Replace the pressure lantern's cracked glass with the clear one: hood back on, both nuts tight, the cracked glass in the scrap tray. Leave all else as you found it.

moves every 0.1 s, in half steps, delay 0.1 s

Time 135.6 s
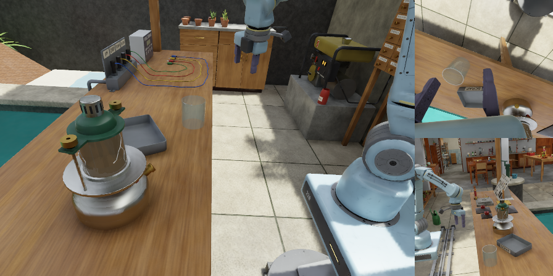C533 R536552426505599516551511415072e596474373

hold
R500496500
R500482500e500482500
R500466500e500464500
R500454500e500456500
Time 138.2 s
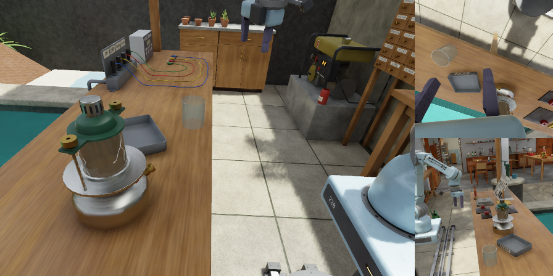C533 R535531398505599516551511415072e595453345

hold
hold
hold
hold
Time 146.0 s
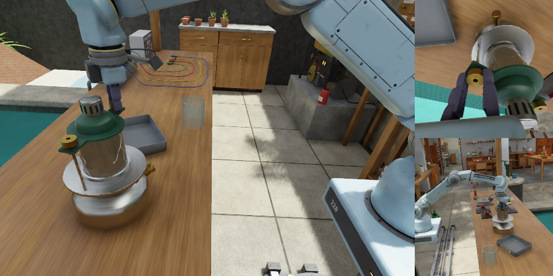C533 R453557368500600500572500431023e533493359

R504502513502398499500
R502502512501412502500
R501502510500432500500
R501502508500460500500
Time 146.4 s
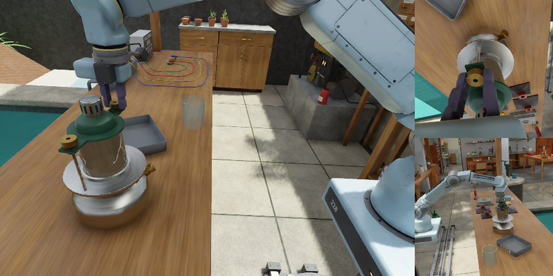C533 R454557369500600500600500494023e534494363

hold
hold
R501502502500502500510
hold
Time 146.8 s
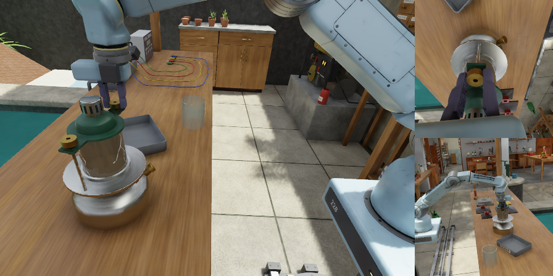C533 R454557370500600500600500506023e534494364

hold
hold
R500502500500502500500
R503500497500522500500
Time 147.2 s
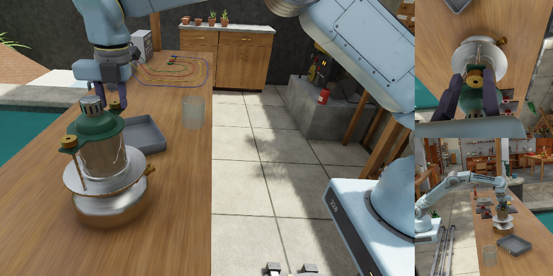C533 R454557370500600500600500505033e534494364

R508498491500548500500
R504496486500574500500
R498498486500592500500e498496482
R492500488500602500500e494500481
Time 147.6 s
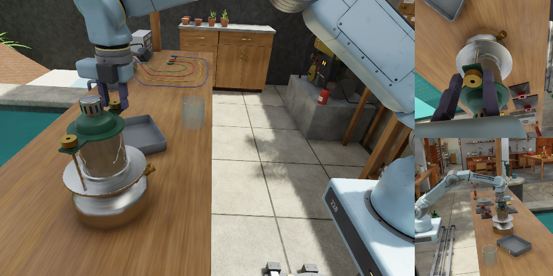C533 R455557368500600500593500464033e534492361

R490500488500606500500e490502476
R488500489500606500500e488506475
R487502492500606500500
R487500498500608500500
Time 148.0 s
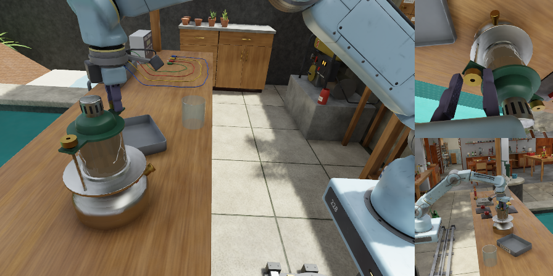C533 R452557366500600500539500408033e532493355

R485500500500610500500
R484500503500614500500
R485502505500612500500
R488500508500612500500
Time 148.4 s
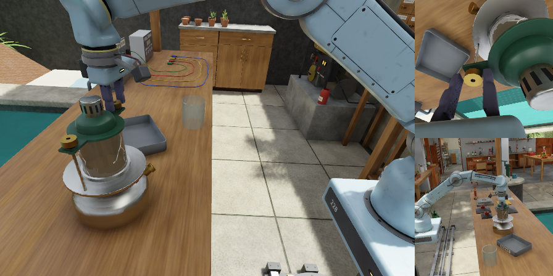C533 R449557366500600500457500409033e528497351

R488500510500612500500
R492500513498610501500
R494500514498610501500
R499500515500612500500
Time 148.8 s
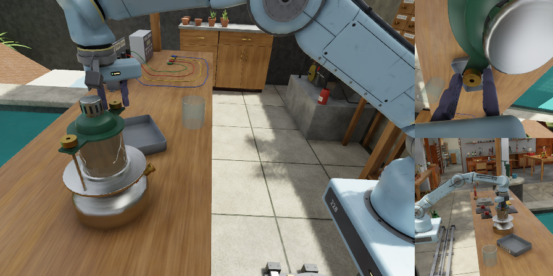C533 R447557369500600500404500471033e525500348

R500502515500614500500
R505500515500610500500
R509500514500608500500
R508500512499606503500
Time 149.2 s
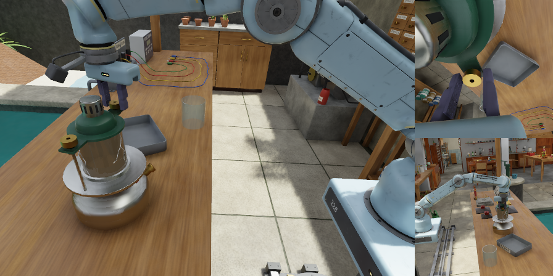C533 R448557372501600500415500553033e524501346

R509500510499606503500
R514498506500608500500
R516500503500606500500
R513500500501600502500
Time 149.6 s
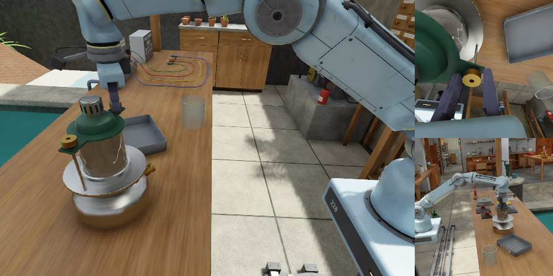C533 R450557374500600500479500598033e525500341

R510500497501584502500
R506500494500560500500
R503500497500530500500
hold
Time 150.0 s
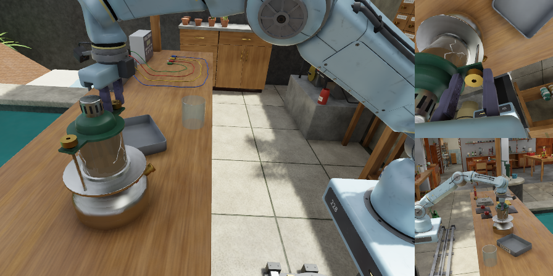C533 R452558373500600500531500595033e525499337

R500500500
hold
R500500500500500500484
R500500500
hold
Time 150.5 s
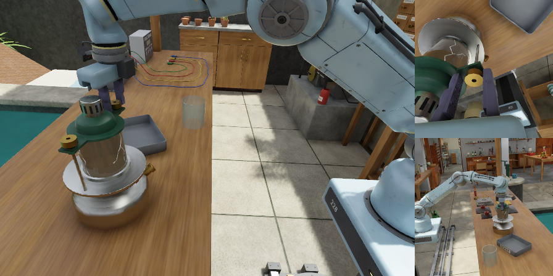C533 R452557373500600500535500594029e525499337

hold
hold
hold
R501500502500492500490
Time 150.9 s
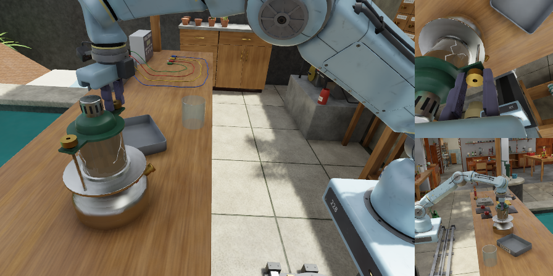C533 R452557373500600500535500594025e525499337

R498500501500470500500
R494500500500442500500
R492500501499416498500
R491500499499398498500
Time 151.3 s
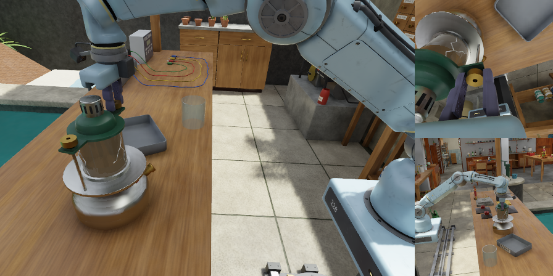C533 R451557373500600500505500600024e525499340

R491500497500392500500
R492500494502388499500
R494500494502390499500
R495500491502390499500
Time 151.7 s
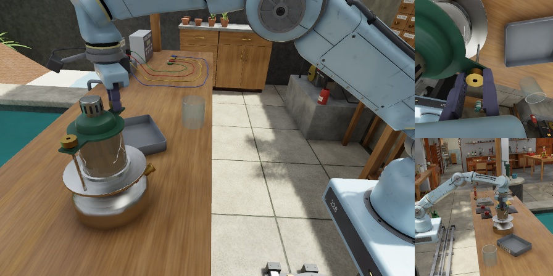C533 R449557372500600500431500572024e525499345

R497500490502390499500
R499500490502388499500
R501500491502392499500
R503500491502390499500e509490520
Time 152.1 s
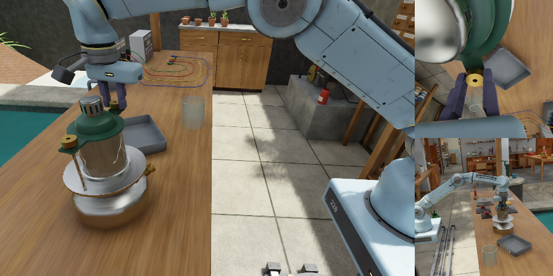C533 R448557370500600500400500498024e526499348

R506500492502392499500
R506500494502390499500
R509500495502388499500
R510500497502390499500
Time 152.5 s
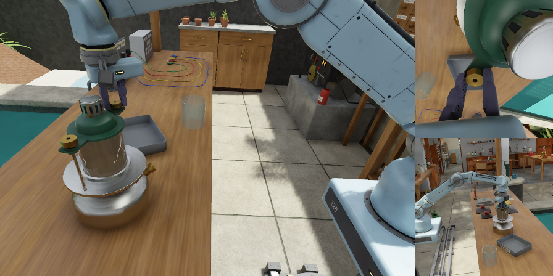C533 R449557367500600500434500425024e529496352

R510500499502390499500
R511500501502390499500
R509500503502390499500
R510500505502392499500
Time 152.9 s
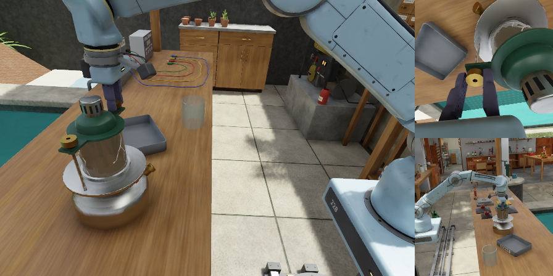C533 R451557367500600499511499401024e531494356

R509500508502392499500
R507500508503394501500
R506500511503394501500
R504500511501394502500
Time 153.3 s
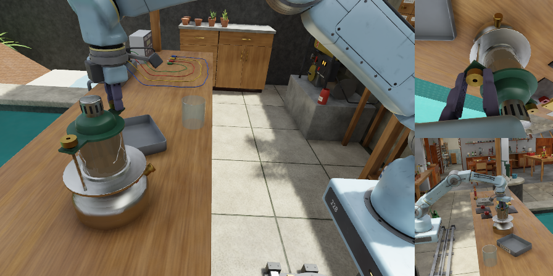C533 R453557368500600500579500439024e533493360

R502500512500396500500
R499500509500412500500
R498500507500432500500
R499500504500460500500
